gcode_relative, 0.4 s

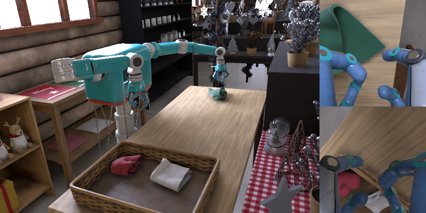R 342 -331 1004, 1 0 -100, 100 3 1, 37, tips 0 -27 121, 19 0 91, 0 23 123, -19 0 91. L 473 614 873, 5 -5 -100, -70 71 -7, 37, tips 0 27 121, 19 0 91, 0 -23 123, -19 0 91. Base. Camera 988 -1302 1445, -45 82 -36, 89 46 -7

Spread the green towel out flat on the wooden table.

T1 G91 G1 X0.0 Y0.0 Z0.0 A0.0 B0.0 C0.0 S37.7
T2 G91 G1 X-4.2 Y0.4 Z-47.6 A0.0 B0.0 C0.0 S37.2
